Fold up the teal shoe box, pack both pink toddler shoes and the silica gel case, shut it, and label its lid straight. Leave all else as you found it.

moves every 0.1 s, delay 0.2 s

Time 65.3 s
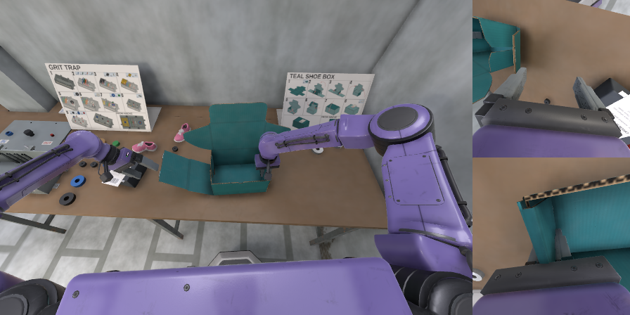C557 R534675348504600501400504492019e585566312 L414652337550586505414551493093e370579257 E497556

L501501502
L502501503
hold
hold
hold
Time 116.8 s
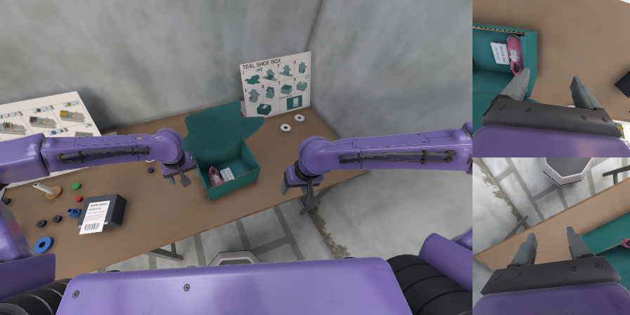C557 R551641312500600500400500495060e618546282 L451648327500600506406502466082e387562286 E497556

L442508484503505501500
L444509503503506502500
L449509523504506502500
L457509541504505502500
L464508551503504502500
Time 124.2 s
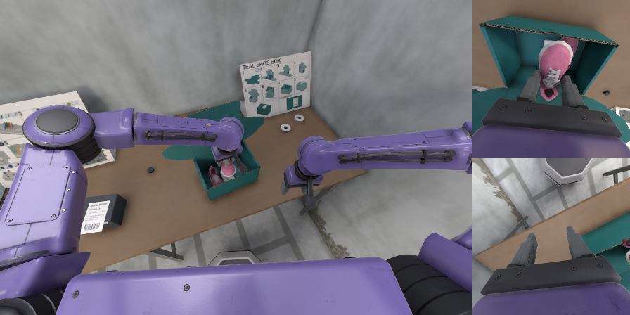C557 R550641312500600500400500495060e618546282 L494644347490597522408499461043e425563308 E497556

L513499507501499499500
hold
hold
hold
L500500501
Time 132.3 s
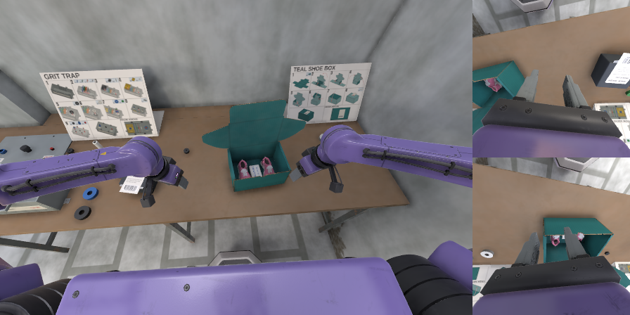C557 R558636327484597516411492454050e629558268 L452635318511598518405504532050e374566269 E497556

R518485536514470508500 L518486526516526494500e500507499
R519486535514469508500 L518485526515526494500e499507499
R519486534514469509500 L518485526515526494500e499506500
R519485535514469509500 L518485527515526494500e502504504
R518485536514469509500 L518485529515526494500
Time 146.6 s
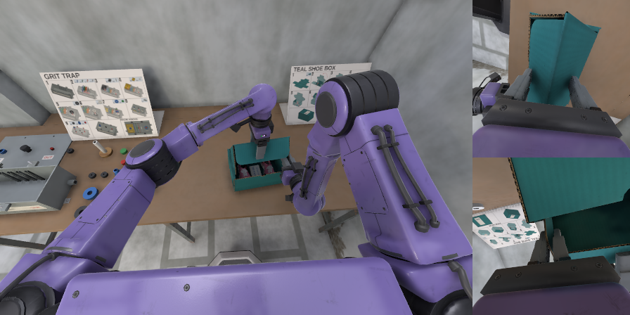C557 R551645352489529595401496489013e548546309 L521635352502600491482509598073e453586307 E497556

R499500499
R500498494
R503493476e501497499
R509487460500499500500e503495499 L499502501502500500500
R526487471498497498500e511490498 L498506498506500501500
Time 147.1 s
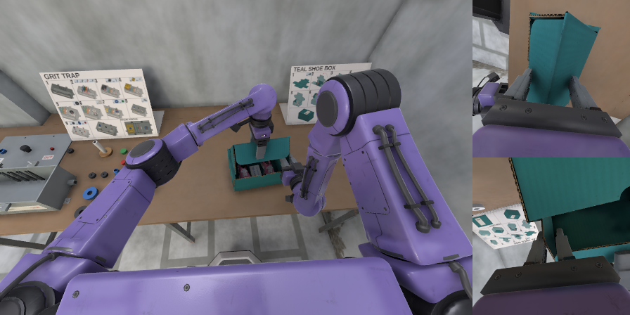C557 R551644350488530595401495489022e548546309 L521635352502600491482509598073e453586307 E497556

R542490496495495496500e518484496 L497511495511500502500
R549494518490493493500e522475491 L498515493515500503500
R546496526485493492500e517468486 L500517492518500504500
R535497526482494490500 L500519492519500504497
R525496524480495489500 L501519492520500504509
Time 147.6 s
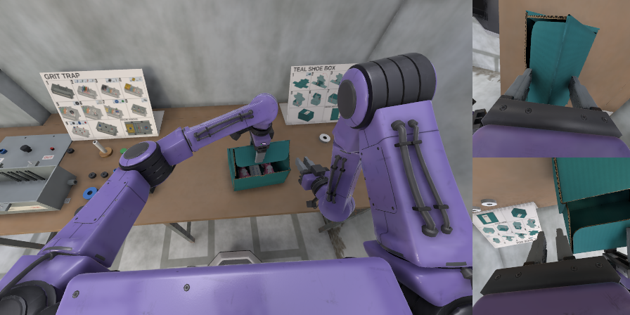C557 R566640345484538591402500482022e554540308 L521638350499600506482494598073e448588307 E497556

R518496521479496488500 L501519492520500504500e493509498
R515496519479496489500 L501518493517500503500e496511497
R511498512486498492500 L501515491507500501500
R506499506493499496500 L501511489496500499500
L502509488488500498500
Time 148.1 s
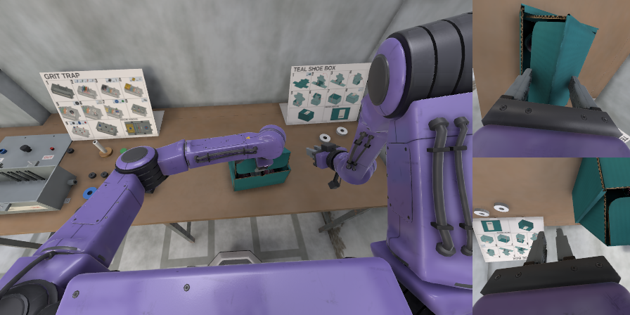C557 R577638355485567573404509473022e554526299 L522646347493593536483464591073e444592307 E497556

L502507490485500497511
L502506491485500497500
L502504492485500497500e504506498
L501506493485500497500
L501506495486500497500
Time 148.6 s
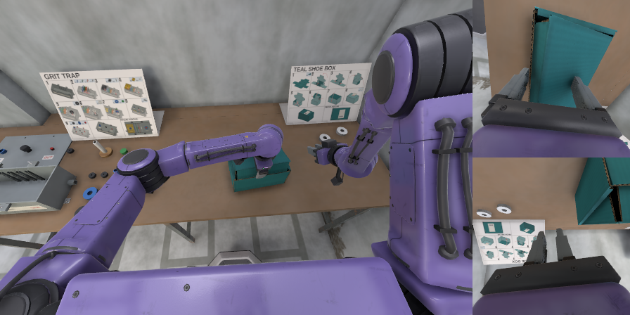C557 R578638356487569571405510472022e554525298 L522649342497598519482480596085e444594306 E497556

L500506497488500498500
L500507498489500498500
L500508499491500499500
L500509500493500499500
L500507500
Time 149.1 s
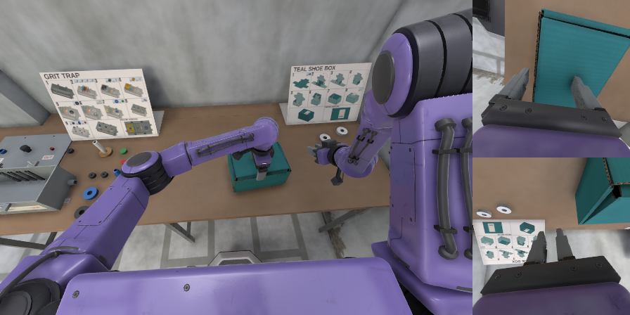C557 R577638356487569571404510472022e554525297 L522651340500600500482500598084e446596305 E497556

L500506500
R500500500
hold
L500502500499500500500
hold
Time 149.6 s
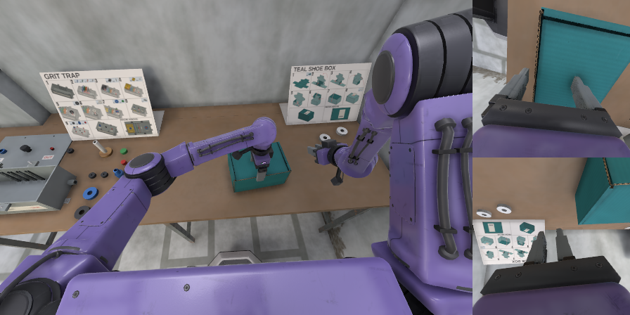C557 R577638356487569571404510472022e554525298 L523654340501600496482504598084e447597305 E497556

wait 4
R500501501
hold
hold
hold
L499479500499500500460e498492503
L494459498497501500460e493484506
L478459489491503501460e481483507
L460479479483506503488e472491504
L446500473478508504500e464499500
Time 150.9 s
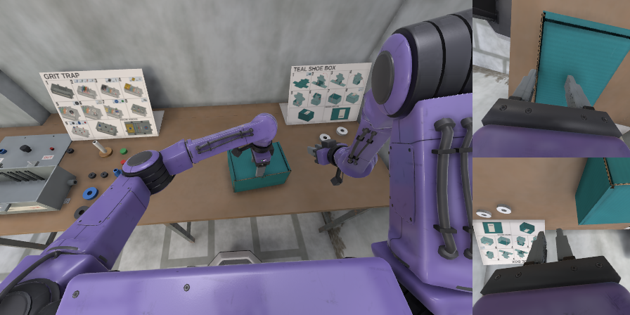C557 R577639356487569571404510472022e554525297 L522647340501600495482505598044e446594306 E497556

L441510471476509504500e463504497
L440514470475508503500e462505495
L441512469474506502500e462503493
L442506468473502499500e459501491
L446500468474498497500e457499488
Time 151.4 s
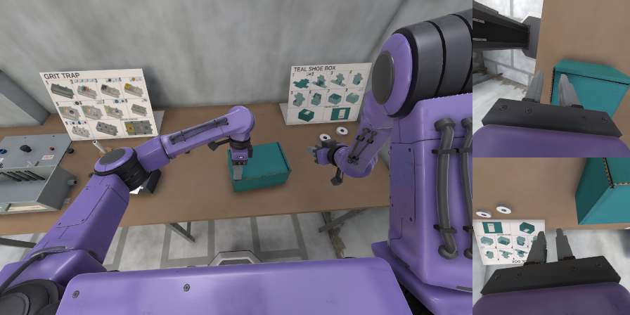C557 R577638356487569571405510472022e554525297 L500645328494593465492535593032e430593306 E497556

R500500500e516495497 L463497478481497498500e470499491
Re534490494 L482498489e487498496
Re546488491
Re547490490
Re546494488 L502499500500500500500
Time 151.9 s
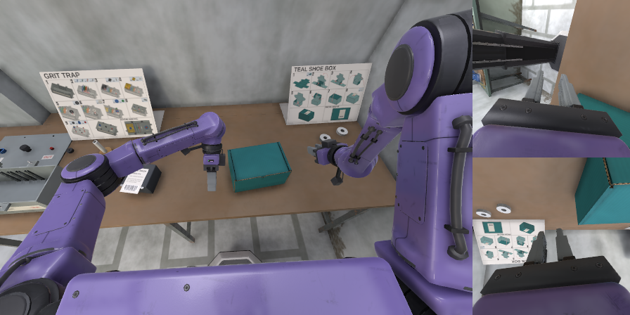C557 R578638356487569571404510472022e560523297 L480646317497577437493563577032e416593302 E497556

Re545497487
R496499500499498498478e539499488 L494499497498499499500
R487498504497489493500e520497491 L480494486489494495500
R480497507494480488500 L466488475480488491500
R473496509493474484500 L460483472476483487500
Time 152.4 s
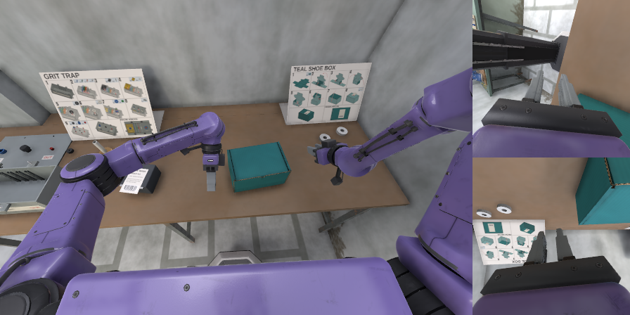C557 R577638356487570571405511472020e580520291 L479646317497577436493564577032e414593302 E497556

R471496509492472483500 L462480474476480485500
R472497508492472483500 L469479479479478484500e455504462
R475497509492472483500 L476478484482476484500
R476497509492472483500 L482477489484474483500
R477496509493473483500 L484478494486472483500
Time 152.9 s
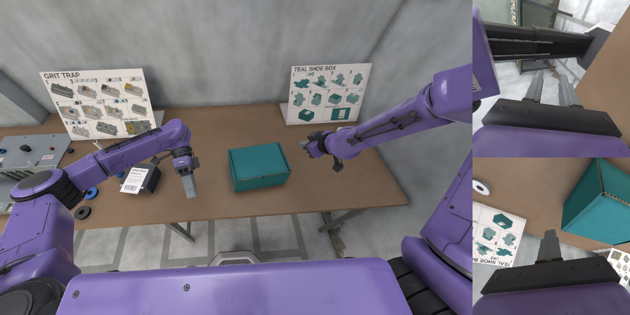C557 R567637360480581556427526436000e582519289 L464638306529550418492586550032e395594289 E497556

R476495509493473483500 L484480500489471483500
R476495509492472483500 L484482504491471484500
R475496509492472483500 L484484508493470484500
R476496509492472483500 L483485512494469485500
R476496509492473483500 L482487514495468486500
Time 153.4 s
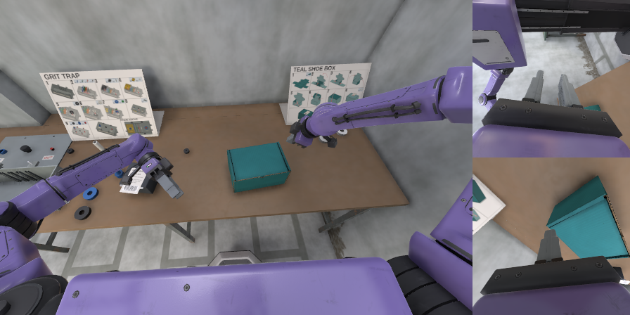C557 R554636364483592536471531409000e595529291 L456629304572521434499596530032e378593269 E497556

R478496508493475484500 L479490516496468487500
R486497505496483490500 L477493517497468488500
R494499502 L475496518498468489500
L473498517498467490500
R501500499500500500500 L470500517498467491500
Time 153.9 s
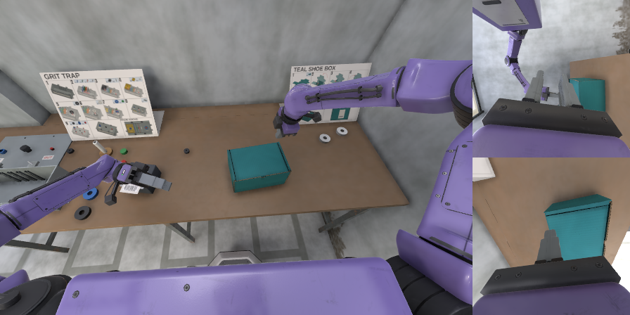C557 R545634368496598521516521404000e588534300 L447623310597499477507597524032e370586252 E497556

L466504516498466492500
L463508515498466492500
L460513512497466493500
L459516509496466494500
R501500500 L458520506495466495500
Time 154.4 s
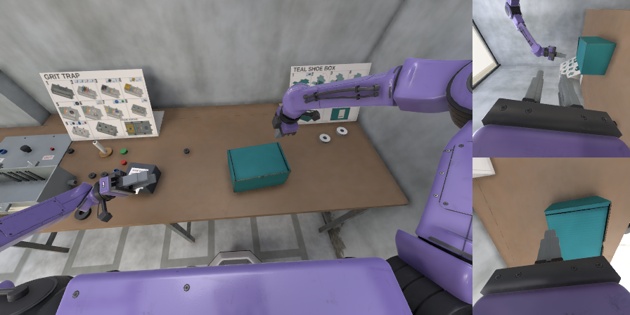C557 R544634368496598520518521404000e587534300 L432624318594485531508596525032e367577240 E497556

L457523502494467496500
L455528497493467497500
L455533492492467497500
L457537487491467497500
L460540482489468497500
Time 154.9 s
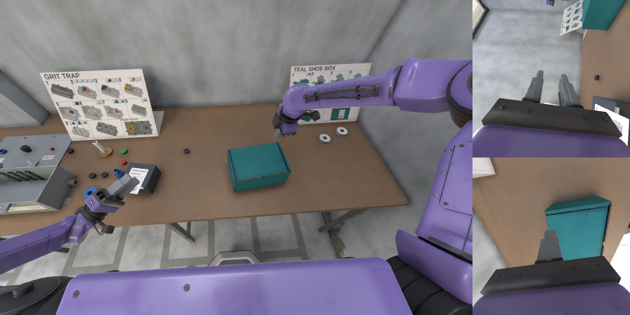C557 R544634368496598521518521404000e587534300 L412634321563483576502598520032e367573234 E497556

L465541478488470498500
L471538477489475498500
L483525485493484499500
L494511493
hold
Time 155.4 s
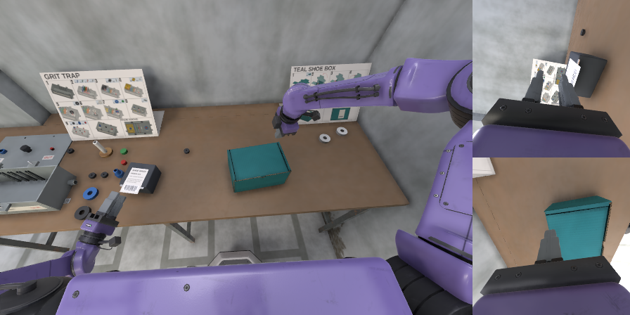C557 R544634368496598521518521404000e587534300 L394652312520497598499600503032e367575233 E497556

hold
hold
hold
hold
L500499501
hold
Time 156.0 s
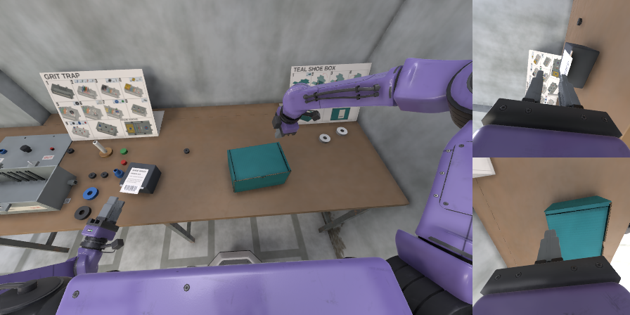C557 R544634368496598521518521404000e587534300 L392655310513500599500600500032e367576234 E497556

hold
hold
L501509506
L502519512
L504525517500499500500
L504523520
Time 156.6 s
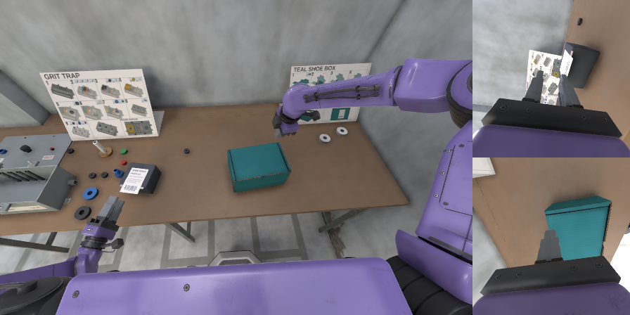C557 R544634368496598521518521404000e587534300 L392655311514500599500600500032e367576234 E497556

L504516522
L503508523
L503503521
L502501517
L501500511
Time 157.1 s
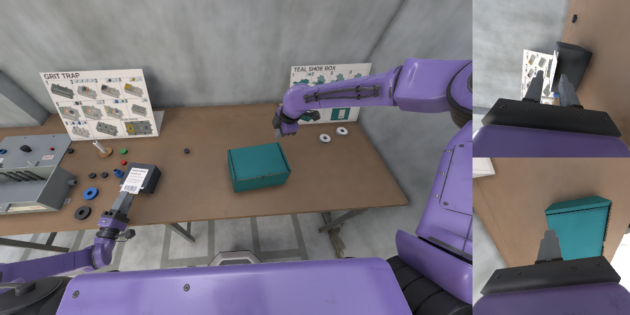C557 R544634368496598521518521404000e588534300 L394664321513499599500600501032e369586241 E497556

hold
hold
L500500499499500500483
hold
hold
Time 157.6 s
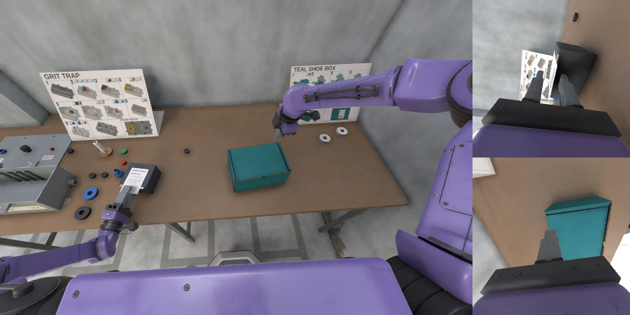C557 R544634368496598521518521404000e587534300 L394664325513500599500600500032e369588243 E497556

hold
L500500500500500500485
hold
L500498500501500500500
hold
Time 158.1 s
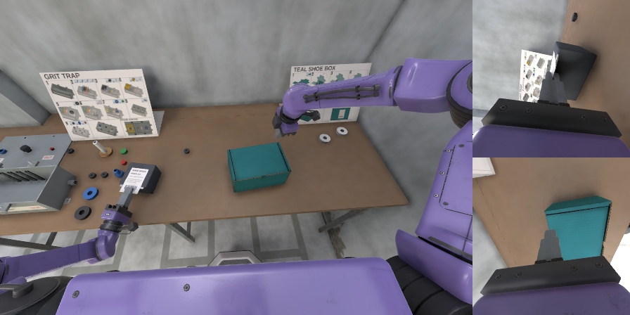C557 R544634368496598520518521404000e588534300 L394665325513501599500600499000e369587242 E497556

hold
hold
hold
hold
hold
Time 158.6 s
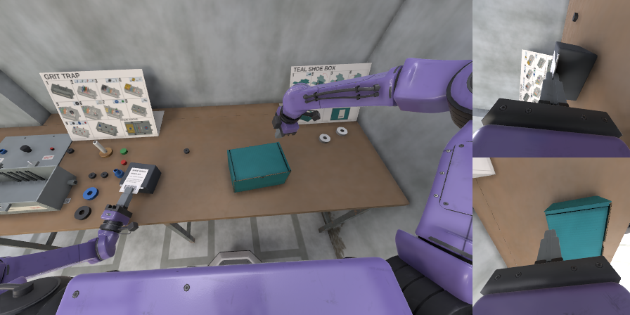C557 R544634368496598521518521404000e587534300 L394664325512500599500600500000e369587242 E497556

L499501499
hold
hold
hold
L500493500
L500484500
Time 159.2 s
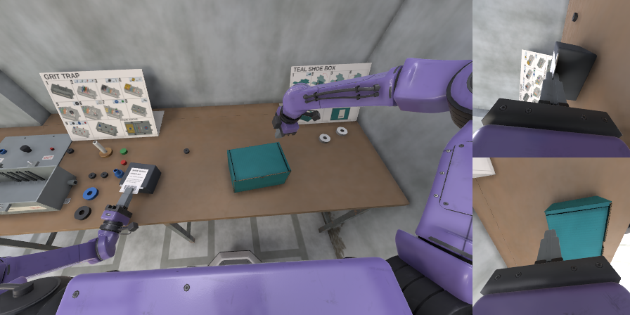C557 R544634368496598520518521404000e587534300 L394665325513500599500600500000e369588242 E497556

L500472499
L500462499
L503453500
L508448501
L521453504500498500500
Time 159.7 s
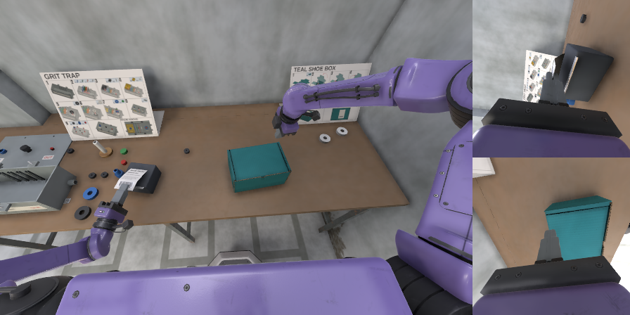C557 R544634368496598520518521404000e588534300 L394654325512500599500600500000e368581238 E497556

L534463508501495500500
L547478510501493500500
L553491511501493500500
L555498512500493500500
L556500512500493500500
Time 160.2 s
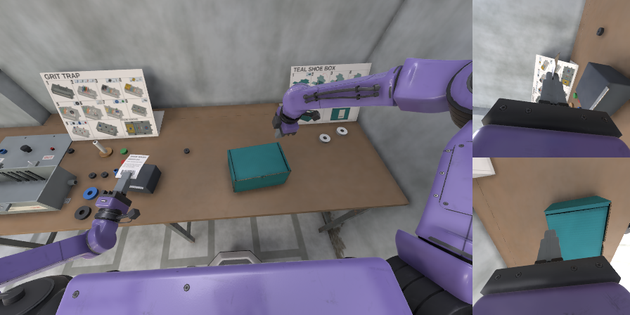C557 R544634368496598521518521404000e587534300 L408636328506500600500600500000e367572232 E497556

L556500511500493500500e510544538
L556500510500493500500e517549539
L556500511500492499500e523553538
L556499511500492499500
L556500511499492500500
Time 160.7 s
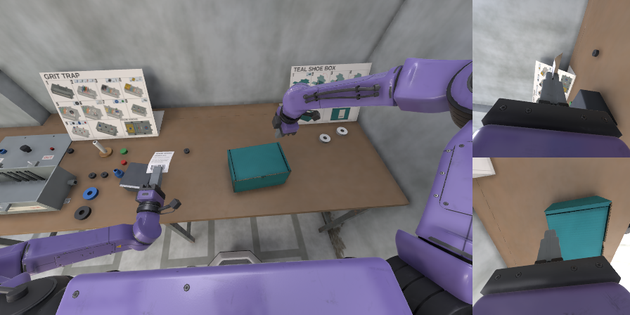C557 R544634368496598521518521404000e587534300 L434636333494500600500600500000e370590248 E497556

L556500511500493500500e543553530
L557500511500493500500e551556518
L556500510500493500500e558558506
L556500510500492500500e563552503
L555500510500493500500e567545502
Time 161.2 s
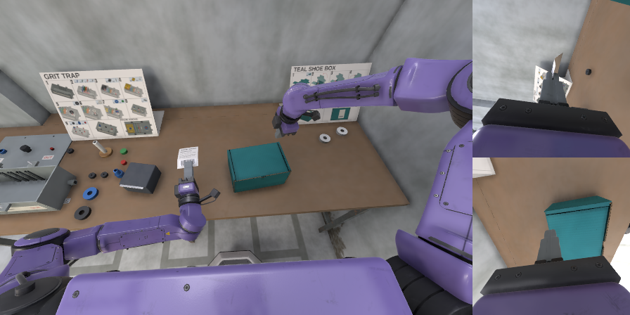C557 R544634368496598521518521404000e587534300 L460636339482500598500600500000e388616263 E497556

L556499511500493500500e569535503
L556500511500493500500
L556500510500493500500
L554500510500494500500e568509506
L550499509500495499500e564505501
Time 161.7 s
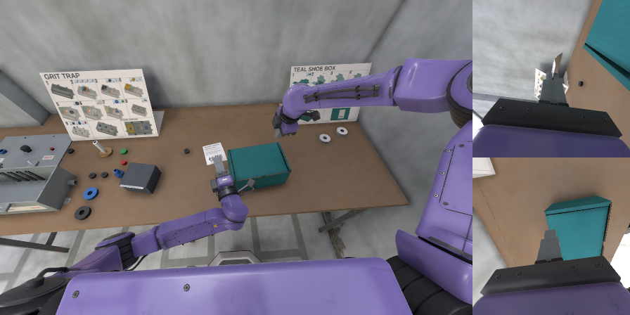C557 R544634368496598521518521404000e587534300 L486637344469500595500600500000e420636265 E497556

L543499508501495499500
L528500505
L513500502
L502500501500501500500
L499500500
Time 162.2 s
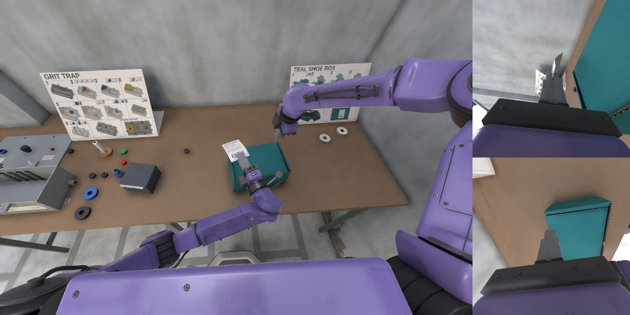C557 R544634368496598521518521404000e587534300 L505636347460500592500600500000e448638266 E497556

hold
B500500499
B500500489
B500500471
R501500500 L501500500 B500500453
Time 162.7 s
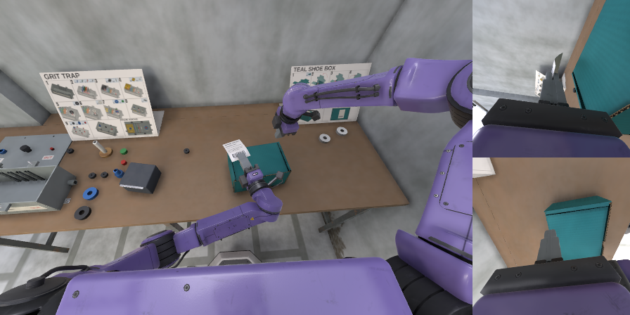C557 R544634368496598521518521404000e587534300 L505636347461500592500600500000e448637266 E497556

R503500499 B500500444
L503500499 B500500444
B500500453
B500500469
R497499500 L497500500
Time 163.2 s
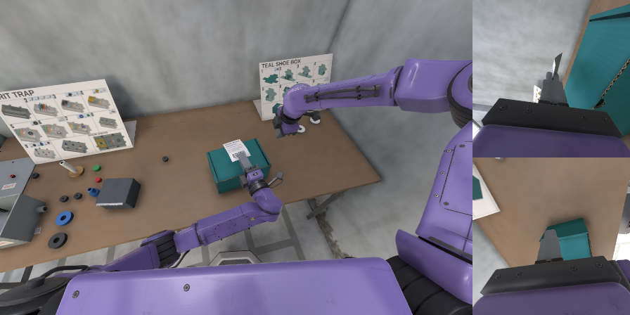C557 R544634368496598520518521404000e586534301 L505636347461500592500600500000e447637266 E497556

R496499501
L497500501
hold
hold
hold
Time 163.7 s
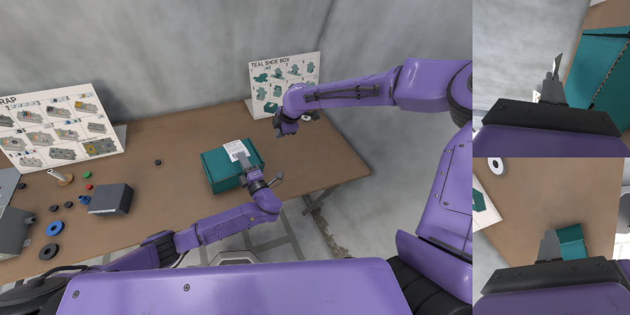C557 R544634368496598521518521404000e588534300 L506636347461500592500600500000e449637266 E497556

L499504501500499500500
R497500500 L498508502500497500500
R484503500500498500500 L498514502499498500500
R471506499500496500500 L499517501498499499500
R461508499500494500500 L500520500498500499500
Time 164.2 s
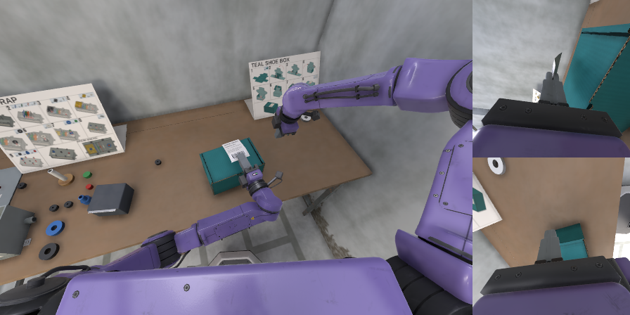C557 R544634368496598521518521404000e587534300 L505638348459500591500600500000e449637266 E497556

R458508499500494500500 L499520500498500499500
R458508499500494500500 L499521500497500499500e505503490
R459509498500494500500 L500519500497500499500
R459508498500494500500 L501513499
R459508499500494501500
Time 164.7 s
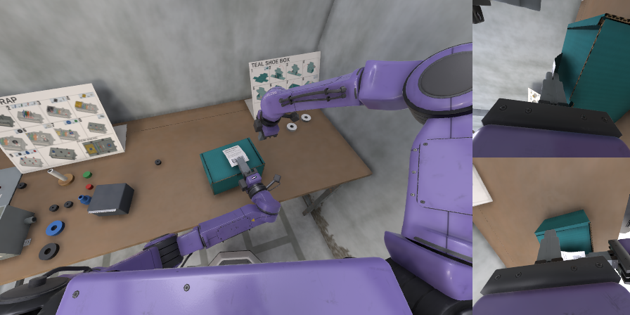C557 R526637368495598520526520406000e577536305 L505648348459504591502600496000e451638264 E497556

R458508499501494501500e476513508 L500501500
R458509499501494500500e475515508
R459510499500494500500
R462513499500495500500
R471522499500496501500
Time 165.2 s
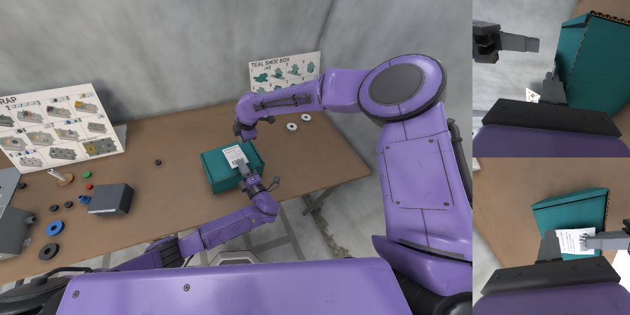C557 R506642368493598519535521409000e564542309 L505650348459505591502600495000e452639263 E497556

R482529499
R492526500
R498518501501499500500
R500510500
R501506500
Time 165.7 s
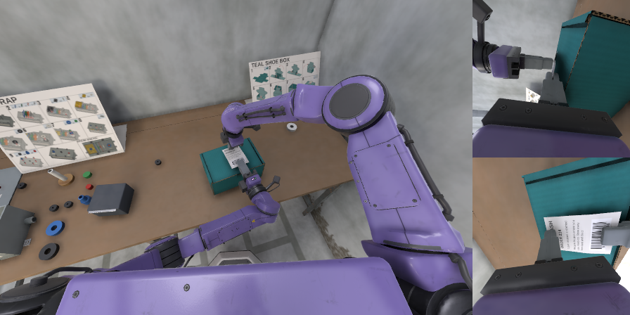C557 R496652367491598518539520410000e554551312 L505650348459505591502600495000e452639263 E497556

hold
hold
hold
hold
Le497498506
L500500499500500500513e495496511
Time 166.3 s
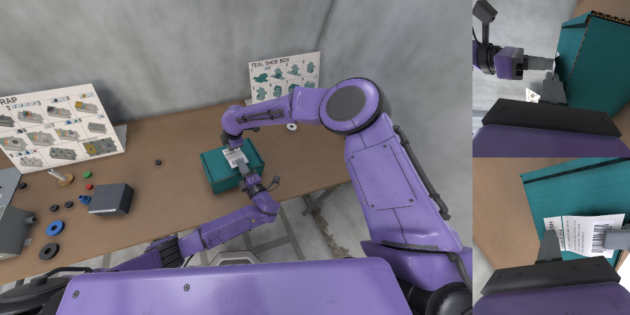C557 R496653368492598519540521411000e553552312 L505650348459505591502600495000e452638263 E497556

L500499500e495496511
L500500500
L500499500
L500498500
L501498498
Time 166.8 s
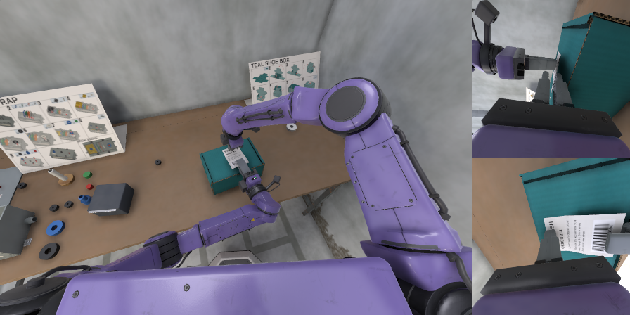C557 R496653368491598519540521411000e553552313 L505649348459505591502600495013e450637267 E497556

L502498496
L506498487
L510498478
R501501500 L507497471
R501497499 L498495470e495509476
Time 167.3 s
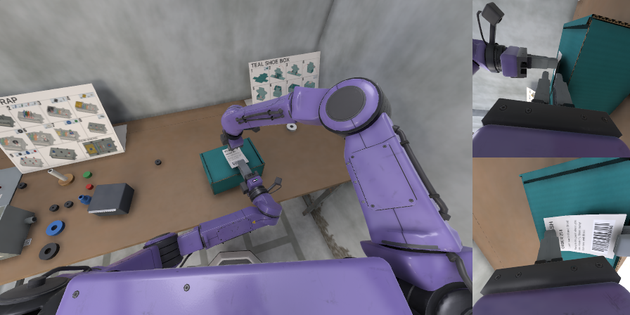C557 R496653368492598519540521411000e553552312 L506648345459505591502600495013e451638265 E497556

R505494490 L485493473e485511473
R511490476 L476492477e477510475
R513495472 L470491479
R509503480 L469491481
R504510492 L468491482
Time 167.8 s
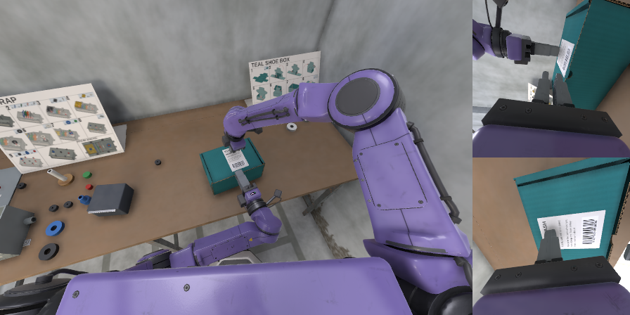C557 R499651362491598519540521411000e555548311 L502645332460506591502600495013e446642254 E497556

R501512499 L468491483
R500509500 L475493487
L486496493
R500502499
R501497498
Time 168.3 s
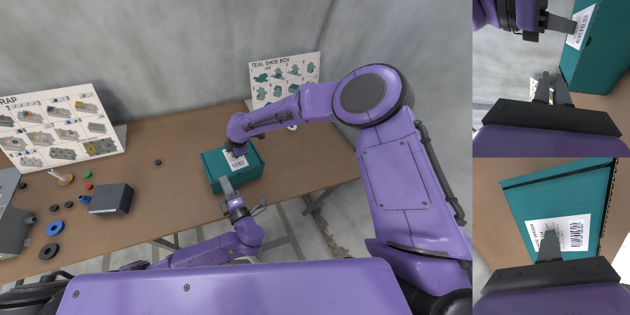C557 R500654359491598520540521411000e556545310 L489641324460506591502600495013e432643248 E497556

R505493488
R511490475
R512495472e508480492
R509504480
R504510491
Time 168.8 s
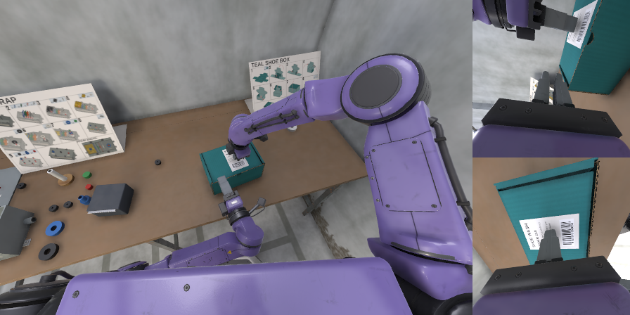C557 R503651353491598519540521411000e557541308 L488641324459505591502600495013e431643247 E497556

R501512498 L500501501
R500508500
R500504500
hold
hold
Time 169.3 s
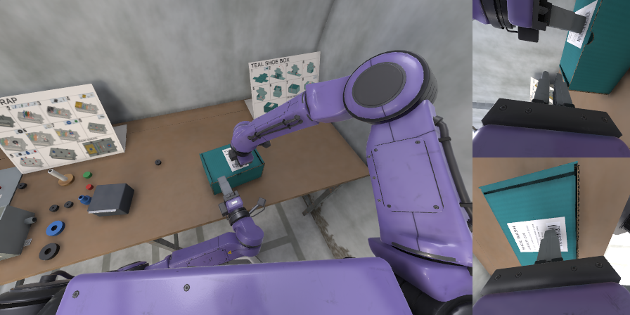C557 R504654350491598519540521411000e557540308 L488642324459505591502600495013e431643247 E497556

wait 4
L500501501
hold
hold
L500500501
hold
R502501500 L498498500500500500540
R509486501 L488489495500500500540
